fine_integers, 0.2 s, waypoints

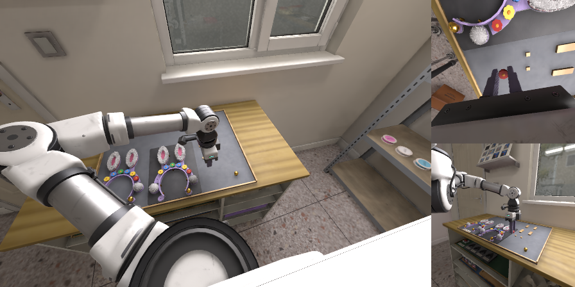R 597 -86 74, 0 0 -100, 100 3 0, 20. Base. Camera 245 -21 596, 63 -17 -75, -26 -96 0
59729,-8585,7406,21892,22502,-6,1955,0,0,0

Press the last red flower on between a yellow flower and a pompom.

59952,-2845,7393,21996,22398,12,49,3,-3,-2
